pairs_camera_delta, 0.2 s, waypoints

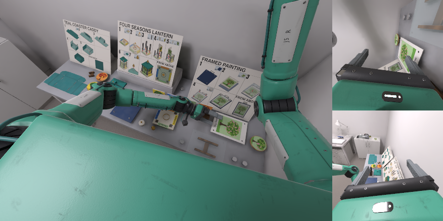R 78 -353 330, -82 -32 48, 43 -89 14, 110. L 259 53 701, 91 42 -6, -9 32 94, 110. Base. Camera 770, 0 -50 -87

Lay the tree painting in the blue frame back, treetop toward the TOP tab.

R: position x=+0 y=+0 z=+0 rotation rx=+0.0 ry=+0.1 rz=-0.1 | L: position x=-7 y=+7 z=+19 rotation rx=-2.7 ry=-4.6 rz=+2.1 | base forward=+0 left=+0 turn_left=+0.0
